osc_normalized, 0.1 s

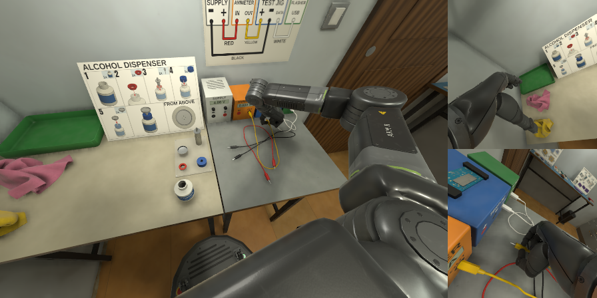R 491 -448 34, 10 -3 -99, -27 -96 0, 0, tips 18 35 106, 19 55 108, 7 45 63, -10 42 56, -22 42 51. L 461 384 480, 0 0 -100, -100 0 0, 96, tips 15 12 123, 21 -106 124, 4 -106 125, -13 -107 122, -28 -104 102. Base. Head -24 48. Camera 101 -32 513, 55 -27 -79, -40 -92 3

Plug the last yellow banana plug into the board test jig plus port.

[0.049, -0.005, 0.006, 0.000, 0.000, 0.000, 0.99, 0.000, 0.000, 0.000, 0.000, 0.000, 0.000, 0.000, 0.000, 0.000, 0.000, 0.000, 0.000, 0.000, 0.000, 0.000, 0.000, 0.000, 0.000, 0.000, 0.000, 0.000, -1.00, 0.000, 0.000, 0.000, 0.000, 0.000, 0.000, 0.000, 0.000, 0.000, 0.000, 0.000, 0.000, 0.000, 0.000, 0.000, 0.000, 0.000, 0.000, 0.000, 0.000]
